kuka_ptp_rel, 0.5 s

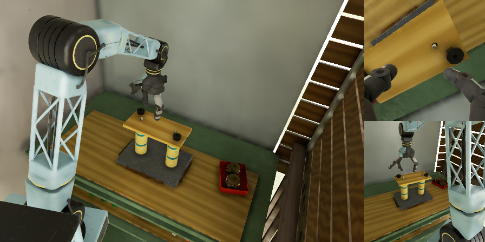R joints 14 13 -3 104 1 63 -57, 620 -166 310, 0 1 -100, 78 63 0, 78, tips 0 -58 176, 30 125 157, 0 43 178, -30 122 159. Torso joints 465. Camera -345 -345 1062, 77 3 -64, 13 -98 12

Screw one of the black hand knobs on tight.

PTP_REL {A1 1.36, A2 0.48, A3 3.32, A4 -0.72, A5 -1.11, A6 0.23, A7 -19.31}
GRIP(56.7)
SET_thumb({thumb_x 0.0, thumb_y 9.4, thumb_z 0.0})
SET_middle({middle_x 0.0, middle_y -2.2, middle_z 0.1})
